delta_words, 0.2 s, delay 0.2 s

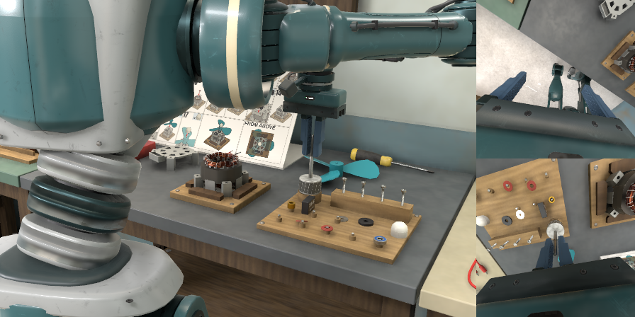R 149 317 1005, 0 100 0, -86 0 51, 12. L -346 190 1048, 0 100 0, 98 0 -19, 110. Base. Camera 435, 0 32 95, 100 -1 0

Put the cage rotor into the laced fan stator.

R up 3 close 12 L right 0
